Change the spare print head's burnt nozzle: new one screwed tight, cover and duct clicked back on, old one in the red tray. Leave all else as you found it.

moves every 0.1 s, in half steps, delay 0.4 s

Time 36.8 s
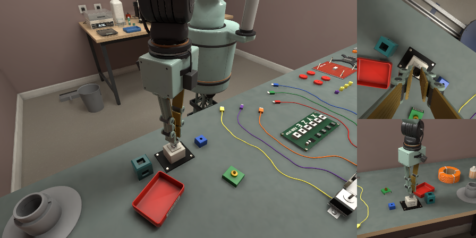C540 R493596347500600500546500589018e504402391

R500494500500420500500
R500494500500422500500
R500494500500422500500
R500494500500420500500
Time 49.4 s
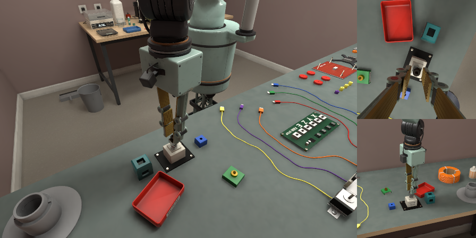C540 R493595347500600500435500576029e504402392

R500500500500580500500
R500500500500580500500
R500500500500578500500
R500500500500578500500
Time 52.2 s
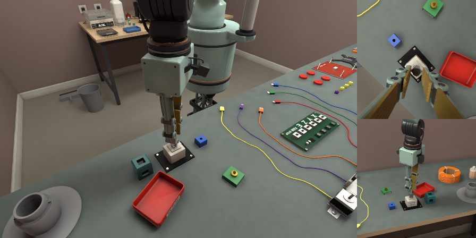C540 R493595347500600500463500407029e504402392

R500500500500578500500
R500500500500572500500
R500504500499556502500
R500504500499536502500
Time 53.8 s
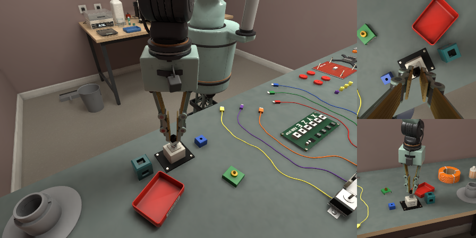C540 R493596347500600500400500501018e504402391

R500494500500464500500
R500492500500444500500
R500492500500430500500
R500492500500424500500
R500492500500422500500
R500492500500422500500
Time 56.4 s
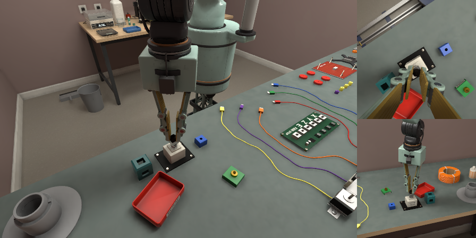C540 R493595347500600500600500496018e504402392

R500494500500422500500
R500494500500422500500
R500494500500422500500
R500494500500422500500
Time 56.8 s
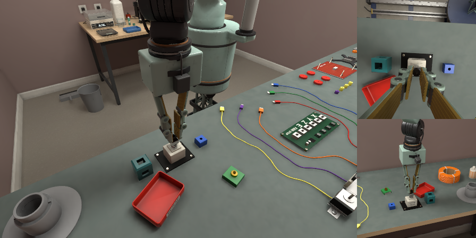C540 R493595347500600500584500554018e504402392

R500494500500420500500
R500494500500420500500
R500494500500422500500
R500494500499422502500
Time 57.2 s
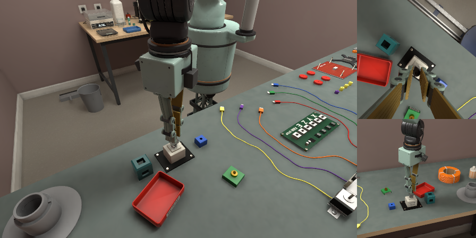C540 R493595347500600500539500592018e504402392

R500494500500422500500
R500494500501422498500
R500494500500420500500
R500494500499420502500
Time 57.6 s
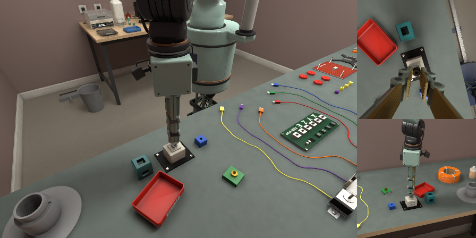C540 R493595347501600500487500599018e504402392

R500494500500430500500
R500498500501462498500
R500502500500490500500
hold
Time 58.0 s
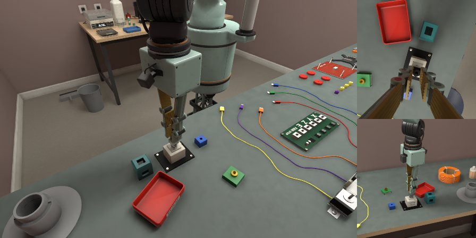C540 R493595347500600500434500575018e504402392

R500500500500500500500
hold
hold
R500488500
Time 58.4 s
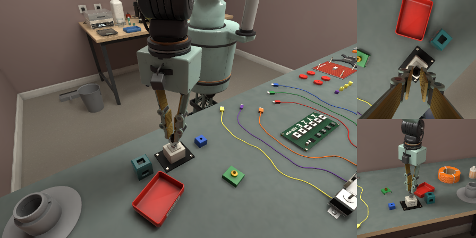C540 R493595347500600500410500543018e504402392

R499474497
R497466486
R492468468
R485482442
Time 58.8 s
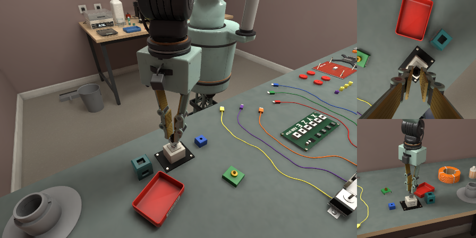C540 R493595347500600500410500543018e504402392

R478494421500502500500
R476502408
R476502408
R475510407496502502500
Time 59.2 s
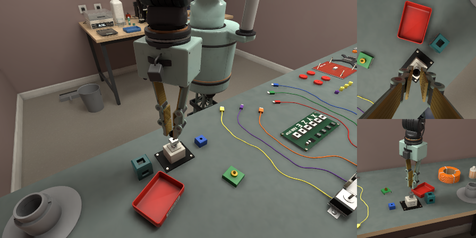C540 R492588344500600500410500543018e505398395

R476522413
R483546434
R490568460494502501500
R495566482
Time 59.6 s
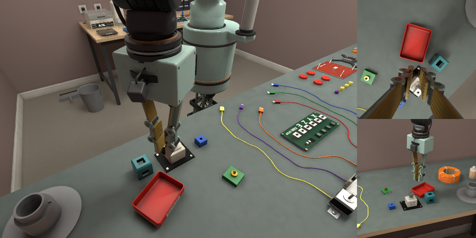C540 R487587325501600502410500544018e503406388

R499548497
R501524503
hold
hold
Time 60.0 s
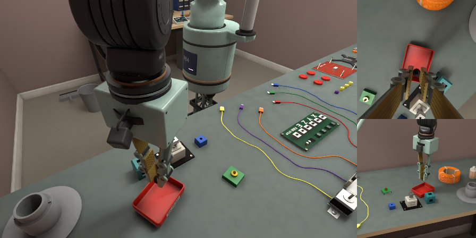C540 R484597310500600502411499545018e501419378

hold
R501524503
R501546503
R500550500
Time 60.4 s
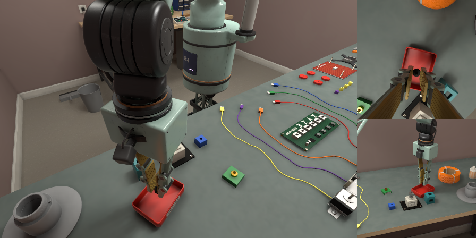C540 R483603310500600500411500545018e500422376

R501536503
R502518501
R500506500
hold
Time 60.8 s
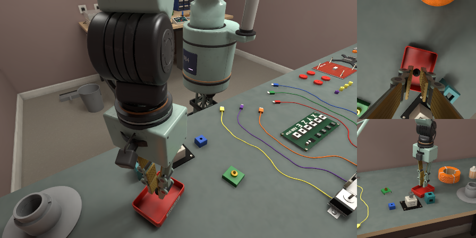C540 R483608310500600500411500545018e500426373

hold
R500500500500500500514
hold
hold
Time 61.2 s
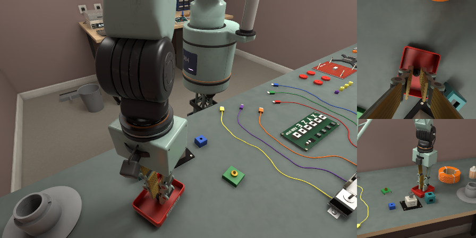C540 R484613310500600500411500545018e499429371

hold
R500496500
R500476500
R503456502500500500508
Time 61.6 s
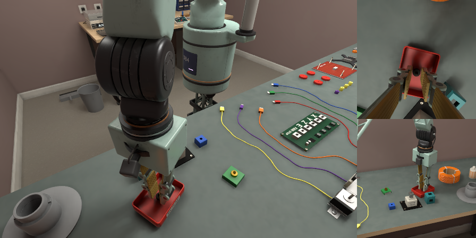C540 R483613310500600500411500545030e499429371

R516454505
R532470509
R557488516
R577496521
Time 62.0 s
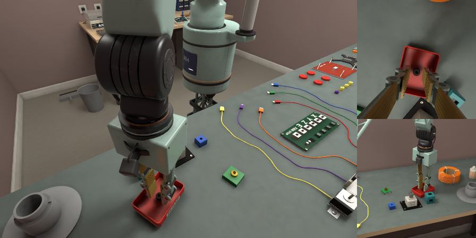C540 R484612310500600500411500545032e500428372

R589502525500498500500
R591500526
R588498526501498498500
R589500525
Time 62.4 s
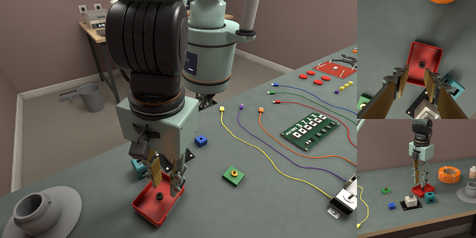C540 R490604312500600499411500545040e505421376

R590502527
R588500526
R583500523502498497500
R574500522
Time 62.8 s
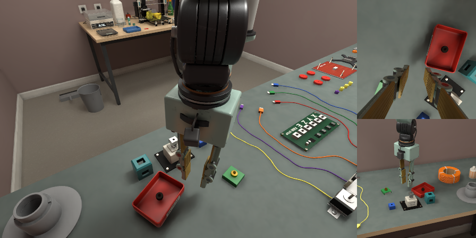C540 R510604318499600499410500544040e518417377

R552504515
R532508509501498498500
R514508504
hold
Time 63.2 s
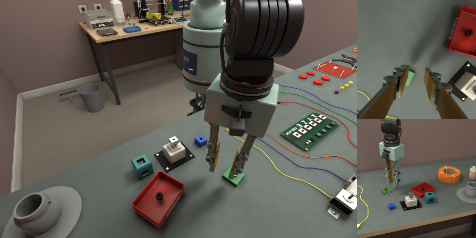C540 R527604323499600499410499544040e531414378

hold
hold
R500520500
R500538500
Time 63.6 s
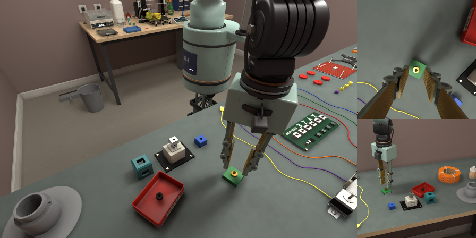C540 R537606326499600500410499543040e537414377

R500542500
R502528501
R500512500
R500504500
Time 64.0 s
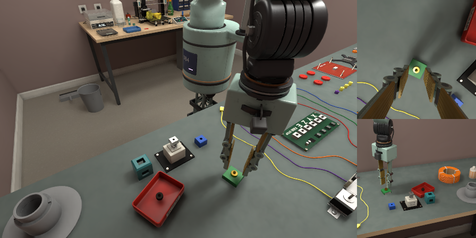C540 R537607327500600500410500543040e536416376

hold
R500500500500500500469
hold
hold
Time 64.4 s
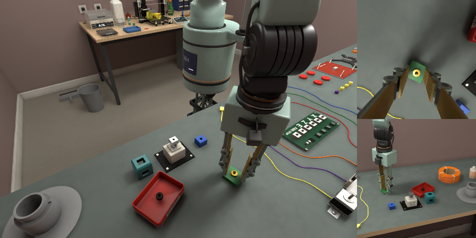C540 R537613326500600500410500543040e536420373

hold
hold
hold
hold
hold
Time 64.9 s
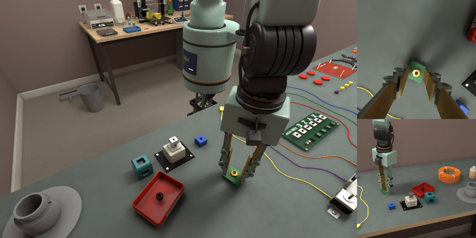C540 R537613327500600500410500543040e536420373

hold
hold
hold
hold
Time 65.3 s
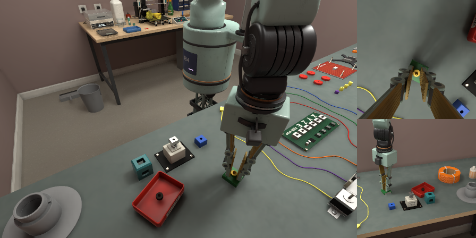C540 R537613327500600500410500543018e536420373

R500486500
R500470500
R500444500
R497426501
R486412507
R469414515
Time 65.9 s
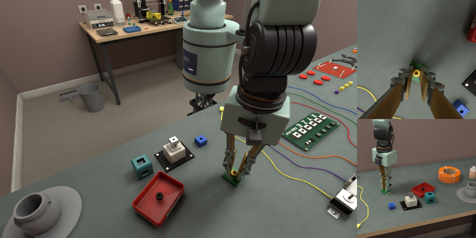C540 R537613327500600500410500543018e536420374

R442438527
R418468537
R405490543
R403498546
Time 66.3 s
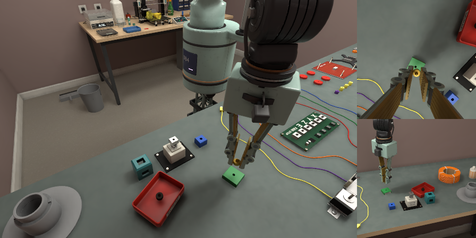C540 R537600327500600499410500543018e535408383

R404500545
R407500544
R413502541
R425508535
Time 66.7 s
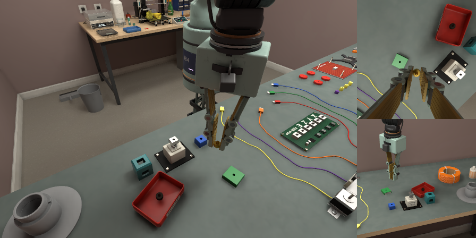C540 R523588333501600499410501543018e524400391

R451520523
R478530512
R493522503
R498508499
